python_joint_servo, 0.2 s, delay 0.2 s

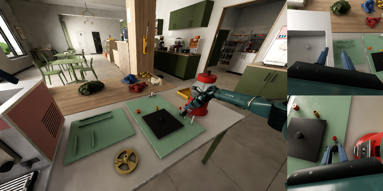R joints 86 58 -102 55 -53 52 -56, 614 -449 95, 45 36 -82, 62 -78 0, 20. L joints 147 68 -120 100 -86 76 30, 511 380 412, 64 0 -77, 0 -100 0, 43. Torso joints 378. Base. Camera 118 -19 530, 85 -18 -50, -20 -98 0
right.servo_j([1.502, 1.013, -1.789, 0.952, -0.924, 0.910, -0.978])
right.gripper.move(0.020)
left.servo_j([2.571, 1.183, -2.086, 1.748, -1.497, 1.325, 0.521])
left.gripper.move(0.043)
torso.move(0.378)
base.move(0.000, 0.000, 0.000)

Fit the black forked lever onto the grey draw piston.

right.servo_j([1.775, 1.062, -1.957, 1.216, -1.143, 0.847, -0.458])
right.gripper.move(0.000)
left.servo_j([2.572, 1.185, -2.086, 1.748, -1.497, 1.325, 0.520])
